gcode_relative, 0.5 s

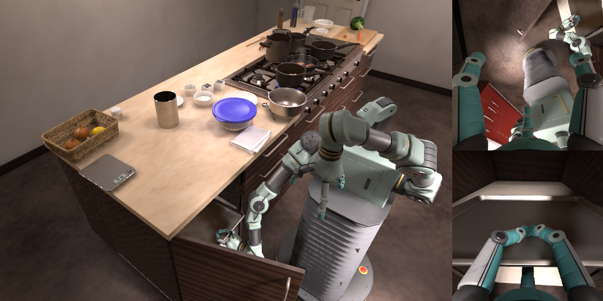R 380 -501 510, 4 -99 -15, -87 4 -49, 0, tips 0 -3 146, 5 5 146, -10 7 147. L 451 -42 1219, 0 0 -100, 0 -100 0, 142, tips 0 82 147, 71 -41 147, -71 -41 147. Camera 1083 105 1876, -61 -47 -64, -61 79 0

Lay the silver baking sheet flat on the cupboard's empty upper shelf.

T1 G91 G1 X-0.3 Y-0.9 Z-7.8 A-0.2 B-0.2 C-0.1 S25.8
T2 G91 G1 X-0.5 Y0.3 Z0.0
